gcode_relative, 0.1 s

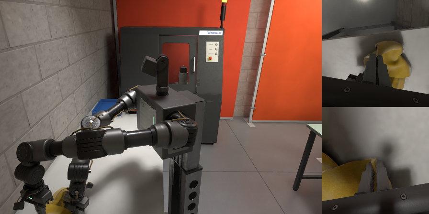R 548 41 15, 17 -14 -97, -74 64 -23, 6. L 661 161 197, -1 0 -100, 70 -72 0, 1. Base. Camera 512 936 934, -40 -83 -39, -90 43 1

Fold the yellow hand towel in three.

T1 G91 G1 X-0.2 Y0.1 Z2.6 A0.0 B0.3 C0.0 S7.5
T2 G91 G1 X0.0 Y0.0 Z0.0 A0.0 B0.0 C0.0 S0.5
